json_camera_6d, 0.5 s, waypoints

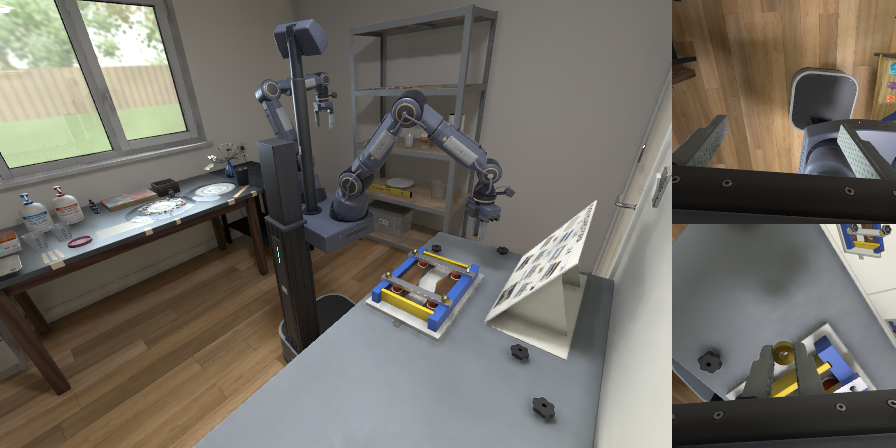R 487 37 1030, 6 89 44, 25 42 -88, 19. L -61 -529 1618, 6 90 44, 63 31 -72, 110. Base. Camera 653, -6 -89 -44
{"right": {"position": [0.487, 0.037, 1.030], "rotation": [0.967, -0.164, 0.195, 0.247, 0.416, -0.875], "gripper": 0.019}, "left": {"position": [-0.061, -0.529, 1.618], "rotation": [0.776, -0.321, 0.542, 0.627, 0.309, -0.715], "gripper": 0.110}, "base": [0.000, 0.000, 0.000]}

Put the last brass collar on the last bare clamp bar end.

{"right": {"position": [0.422, 0.094, 0.936], "rotation": [0.964, -0.172, 0.203, 0.257, 0.414, -0.873], "gripper": 0.000}, "left": {"position": [-0.061, -0.529, 1.618], "rotation": [0.776, -0.322, 0.542, 0.627, 0.308, -0.715], "gripper": 0.110}, "base": [0.001, 0.000, 0.000]}
